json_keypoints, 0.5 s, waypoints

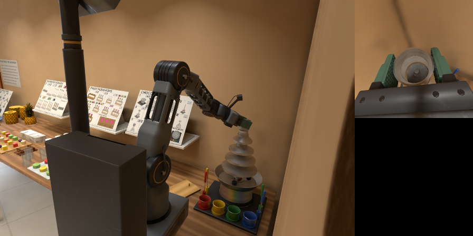R 548 -226 427, 47 -80 -37, -86 -50 0, 57. Base. Camera -481 -359 727, 86 42 -28, 44 -90 4
{"arm": {"points": [491.5, -129.8, 471.8, 580.8, -206.4, 426.9, 514.6, -245.2, 426.9]}, "base": [0.0, 0.0, 0.000]}

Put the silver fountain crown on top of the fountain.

{"arm": {"points": [490.8, -130.4, 465.4, 575.9, -209.6, 420.5, 518.1, -243.4, 420.5]}, "base": [-0.2, 0.0, 0.000]}
